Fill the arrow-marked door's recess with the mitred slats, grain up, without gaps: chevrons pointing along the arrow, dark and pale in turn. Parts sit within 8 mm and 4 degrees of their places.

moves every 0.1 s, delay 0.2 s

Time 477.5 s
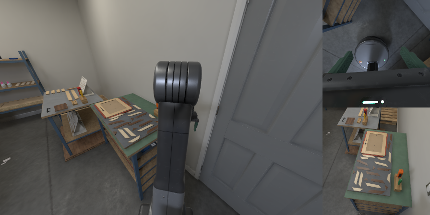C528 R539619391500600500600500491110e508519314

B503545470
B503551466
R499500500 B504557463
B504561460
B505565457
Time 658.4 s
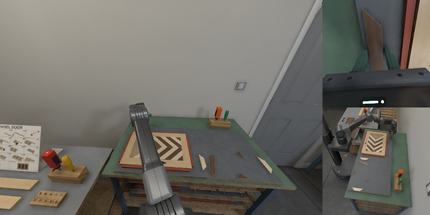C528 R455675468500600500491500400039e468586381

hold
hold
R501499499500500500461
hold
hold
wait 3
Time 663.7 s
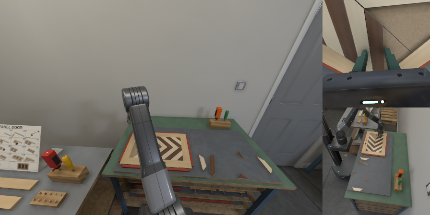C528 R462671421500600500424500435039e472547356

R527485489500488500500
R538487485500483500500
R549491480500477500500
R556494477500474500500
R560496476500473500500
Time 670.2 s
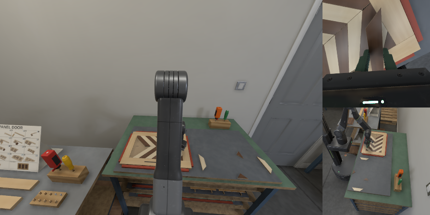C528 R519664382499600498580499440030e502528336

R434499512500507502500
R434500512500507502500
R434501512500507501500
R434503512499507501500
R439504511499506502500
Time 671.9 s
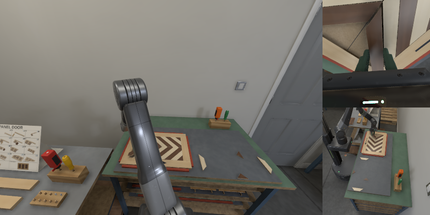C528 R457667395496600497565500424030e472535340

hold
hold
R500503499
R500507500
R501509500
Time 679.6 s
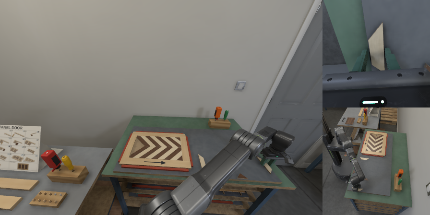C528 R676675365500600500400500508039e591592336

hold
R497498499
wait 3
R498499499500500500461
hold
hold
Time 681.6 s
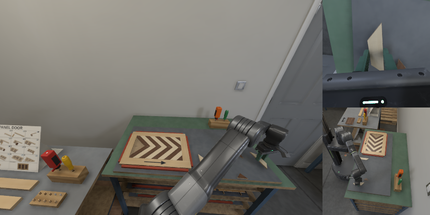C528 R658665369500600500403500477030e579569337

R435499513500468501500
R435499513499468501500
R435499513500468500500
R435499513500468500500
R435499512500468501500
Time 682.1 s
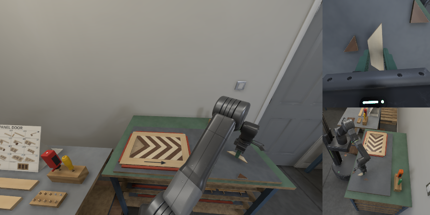C528 R620665378501600500437501422030e559550340

R436499513500468501500
R436499513500468500500
R435499513500468500500
R435499512500468501500
R435499512500468501500
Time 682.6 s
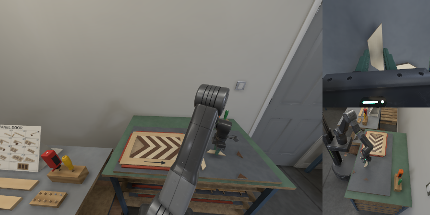C528 R586664386501600500493500400030e540540342

R435499513500468501500
R435499513500469500500
R436499513500469500500
R436499513500468501500
R436499513500468501500
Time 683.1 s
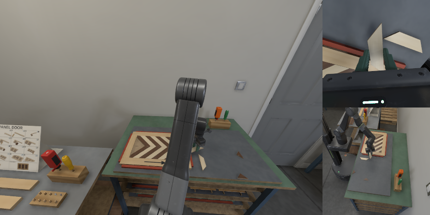C528 R555664393501600500545500411030e521535344

R435499513500468501500
R435499513500468501500
R436499513500468501500
R436499513500468501500
R436500513500468501500
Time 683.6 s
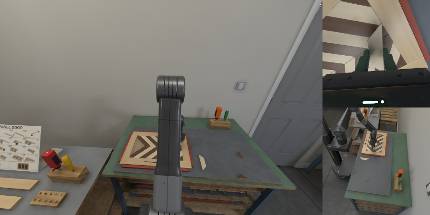C528 R521664401500600499588500452030e503533346

R436500513501468500500
R436499513501468501500
R436499513500468501500
R436500514500468501500
R436503514500468500500
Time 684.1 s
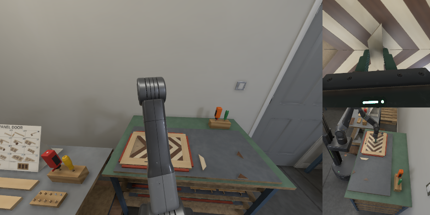C528 R487664409500600500599500511030e486536347

R440504513500470500500
R448505510500474501500
R459504508500480501500
R473503505500486501500
R485502503501492501500
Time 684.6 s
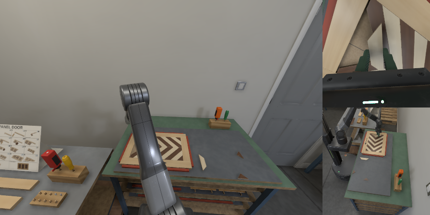C528 R456667416501600499580500561030e470543351

hold
hold
R501499499500500500500
hold
R501500500
R501501500
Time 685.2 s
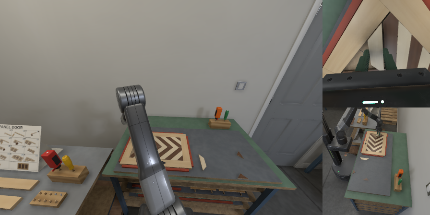C528 R453668416500600500577500564030e468544351

R501503500
R501504500
R501505500
R501506499
R502505499
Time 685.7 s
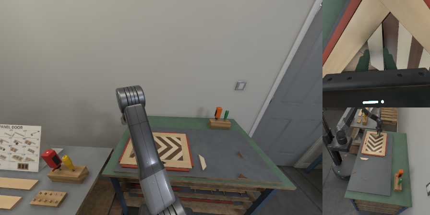C528 R453669417500600500577500564030e468546353

hold
R503500499
hold
R502499500
hold
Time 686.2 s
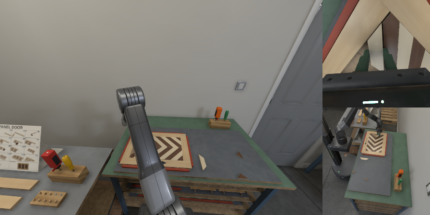C528 R454671417500600500577500564030e468546353

hold
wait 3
R502500499
hold
R502499499
hold
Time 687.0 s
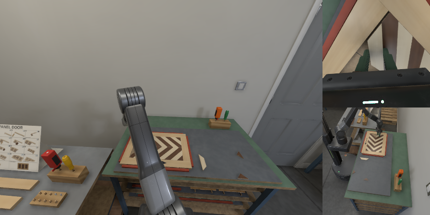C528 R455671417500600500577500564030e468546354

hold
R501499499500500500510
R501499499500500500509
hold
hold
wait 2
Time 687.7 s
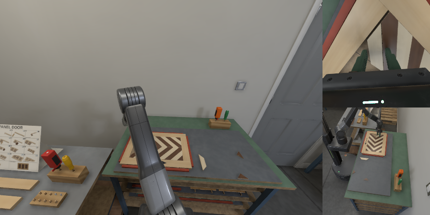C528 R455671417500600500577500564040e468546354

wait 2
R507494497500501500500
R516488494500503500500
R528485489500505500500
R539486485500507500500
R551490481500510500500
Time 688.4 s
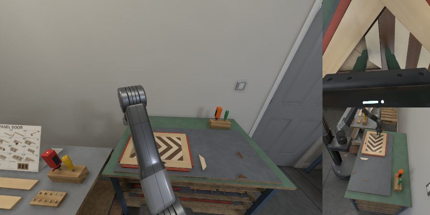C528 R459668415500600500578500562039e472542351

R559494478500512500500
R562497477500512500500
R561498477500511500500
R561499477500511499500
R562499477500512499500
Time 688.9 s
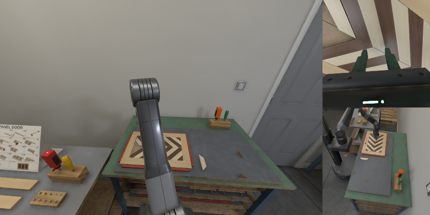C528 R488665404499600500589501546039e488534345

R562499476500512500500
R562499477500512500500
R562500477500512499500
R561500477500512499500
R561499477500511499500
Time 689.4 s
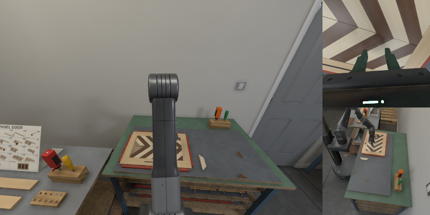C528 R520665392499600500597501525039e505530341

R562499477499511499500
R562501477499512499500
R561504478500512499500
R554505480500510499500
R545505483500508499500
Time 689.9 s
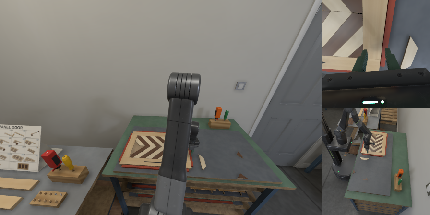C528 R553665379499600500600501503039e522531337

R532504488500506499500
R520503493500504499500
R509501497
R502500499
hold
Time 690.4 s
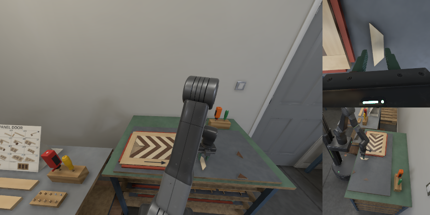C528 R571668372499600500600501491039e531533337

hold
hold
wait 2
R498499500
hold
hold
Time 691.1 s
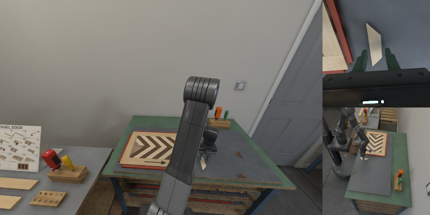C528 R571668372500600500600500491039e531533337

R499500499
hold
R499504499
R499511500
R499515500
R499514500
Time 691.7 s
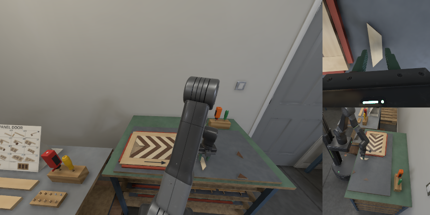C528 R571671372500600500600500491039e532534338

R499509499
R500505499
R500502499
hold
hold
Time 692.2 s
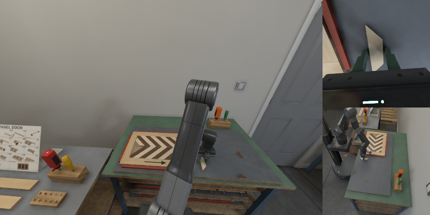C528 R571675372500600500600500491039e534537342

hold
R499499499500500500461
hold
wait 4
R499495499
R499486499
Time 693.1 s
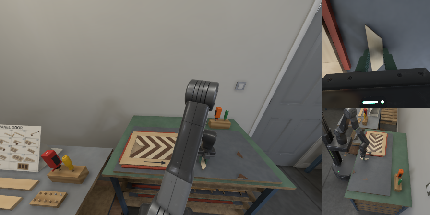C528 R571675372500600500600500491030e534537342

R494480500500497500500
R484479503500491500500
R471482505500484500500
R458487508500477500500
R448493510500471500500
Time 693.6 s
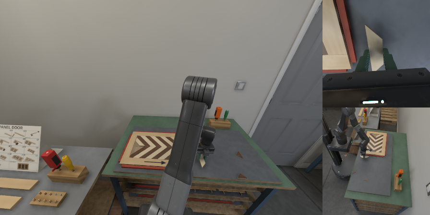C528 R564666374500600500600500504030e527531336

R442497511500468500500
R440499512500467500500
R439499513500466501500
R439499512500465501500
R439500512500465501500
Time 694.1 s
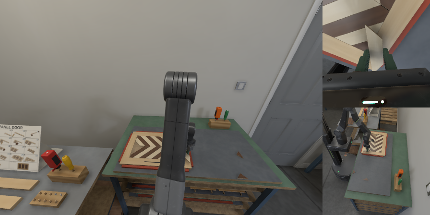C528 R531664381501600499577500564030e510528336

R439500512500466501500
R439500512500466501500
R439499512500466501500
R439500513500466501500
R440500513500466501500
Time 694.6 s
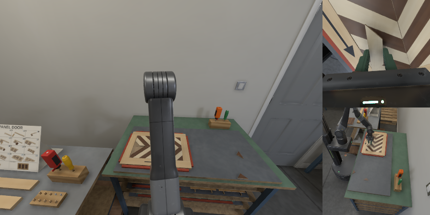C528 R499664389501600499524501597030e493529338

R440500513500466501500
R439500513501466501500
R439502513501465501500
R444504511500468501500
R451506510500472501500
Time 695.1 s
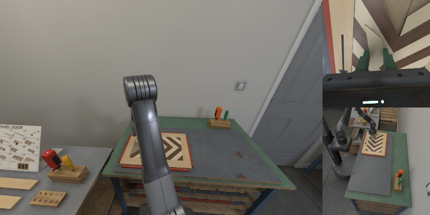C528 R470665395501600500467500594030e477533340

R463505508500478501500
R475504505500486501500
R487501503500493501500
R495500501501497500500
hold
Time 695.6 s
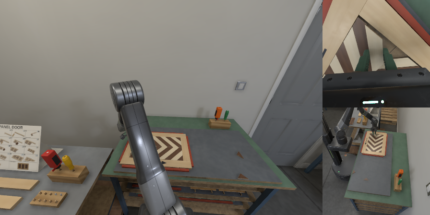C528 R452668400500600499436501577030e468538342

R501499499500500500500
R502499499
hold
R501502499
R501506499
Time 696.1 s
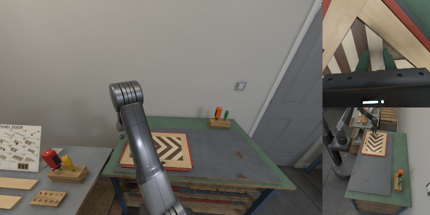C528 R452668400500600500436500577030e467538342

R501508500
R501507500
R502505499
hold
R502501499
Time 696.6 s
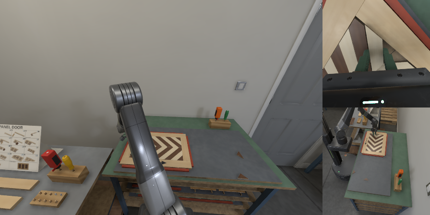C528 R452671400500600500436500577030e466540344

R502500499
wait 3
R501499499500500500510
R501499499500500500509
hold
hold
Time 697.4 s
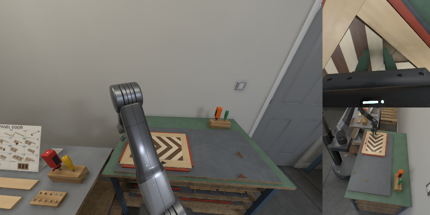C528 R453671400500600500436501577030e467540344

hold
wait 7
R502499499
R503499499
hold
hold
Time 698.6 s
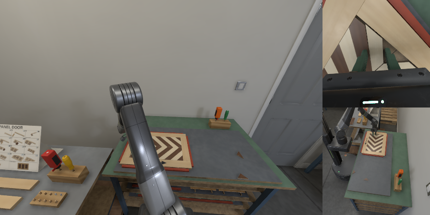C528 R453671400500600500436501577039e467540344

hold
R507494497500501500500
R515488494500502500500
R528485491501504501500
R540487488500506500500
R552490485500507500500
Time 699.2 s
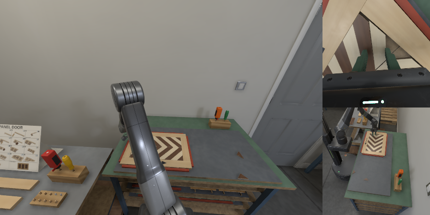C528 R459668398500600500438500579039e472536342

R559493483500508500500
R562496481500508500500
R562499481500508499500
R562500481500508499500
R562500481500509500500
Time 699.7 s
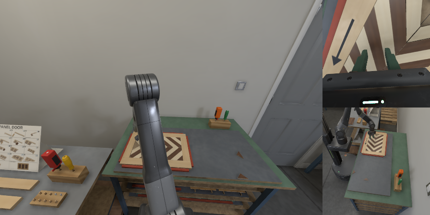C528 R486665389500600500449500586039e487529337

R562499482500509500500
R563499482500508499500
R563500482500508499500
R562500481500508499500
R562500482500509499500
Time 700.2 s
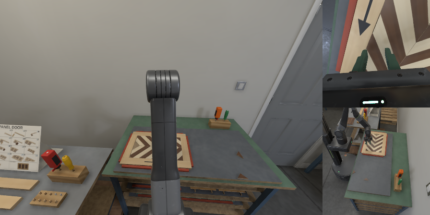C528 R522665378499600500464499593039e504527334

R562500482500509499500
R563500482499508499500
R563499482499508499500
R562499482500508499500
R562500482500508499500
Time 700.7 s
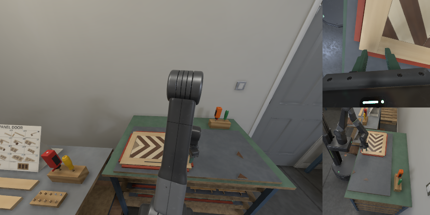C528 R555665368499600500480500598039e522528332

R563500482500509499500
R563500482500509499500
R562499482499508499500
R562500483499508499500
R562502483500508499500
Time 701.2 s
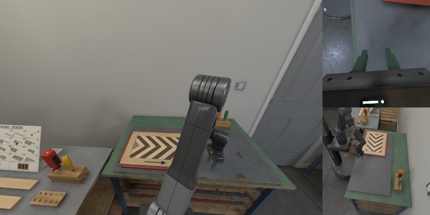C528 R588665358499600500496500600039e540532329

R561504482500508499500
R554504484500508499500
R545505487500507499500
R531504491500504499500
R519503494499502499500
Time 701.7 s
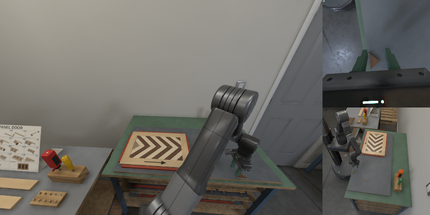C528 R618667349499600500510500599039e558541326

R508501497
R502499499500501499500
hold
hold
hold
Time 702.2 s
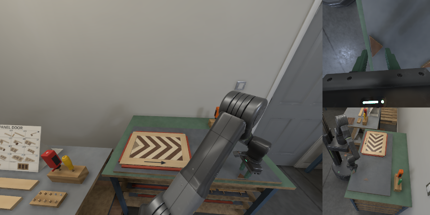C528 R623668347500600500513500599039e561543326

hold
R498500500
hold
R498499500
hold
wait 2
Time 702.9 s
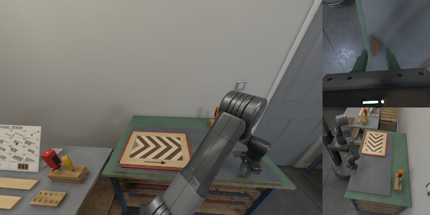C528 R623668347500600500513500599039e561543326

R499507500
R499515501500499500500
R499516501
R499511500
R499506499
R499504499
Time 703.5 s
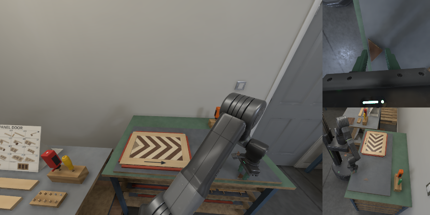C528 R623674348500600500512500599039e563546328

hold
hold
hold
R499499500500500500461
hold
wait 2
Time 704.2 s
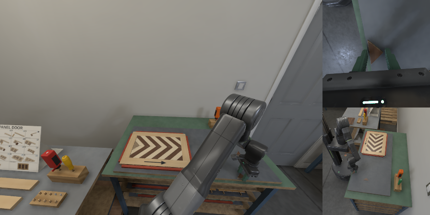C528 R623675348500600500512500599039e564547328

hold
hold
R499495499
R499486499
R493479501500499500500
R484478504500498500500
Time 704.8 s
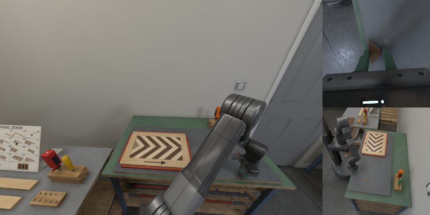C528 R622671348500600500512500599030e563545328

R470482509500496500500
R457488513500495500500
R446493516500493500500
R440497518500492500500
R438499519500492501500
